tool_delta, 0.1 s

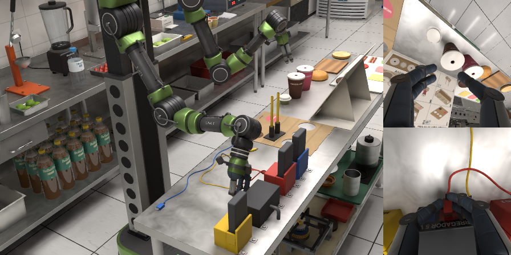R 100 916 1234, 3 100 6, 55 -7 83, 9, tips 0 -14 144, 12 9 146, -12 15 147. L 418 742 2070, 31 95 5, 7 -8 99, 40, tips 0 29 145, 12 -28 146, -12 -28 147. Base. Camera 965, -3 47 88, 100 7 0

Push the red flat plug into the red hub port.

R489499499500499500491t500525487i500480490m500479490 L500500500500500500501t500500500i500501500m500500500 B500500500
